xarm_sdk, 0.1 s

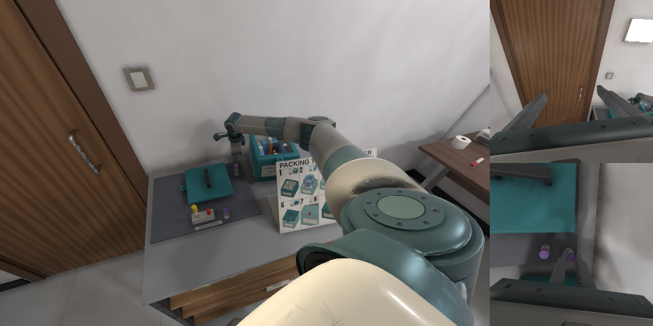R 719 -489 885, 19 -12 -97, 83 -50 23, 20. L 436 473 1554, 89 -36 -27, -32 -93 20, 128. Base. Head -40 44. Camera 118 -52 1570, 55 -46 -70, -64 -77 0
right.set_servo_cartesian([719.3, -488.5, 884.7, 166.9, 0.1, 58.8])
right.set_gripper_position(133)
left.set_servo_cartesian([436.4, 472.5, 1554.2, 144.1, -70.2, 15.5])
left.set_gripper_position(850)
base.move(0.0, 0.0, 0.0)
head.move(-39.7, 44.0)

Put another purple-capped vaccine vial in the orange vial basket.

right.set_servo_cartesian([719.0, -488.3, 890.8, 167.0, 0.2, 58.8])
right.set_gripper_position(107)
left.set_servo_cartesian([436.4, 472.4, 1554.2, 144.2, -70.3, 15.4])
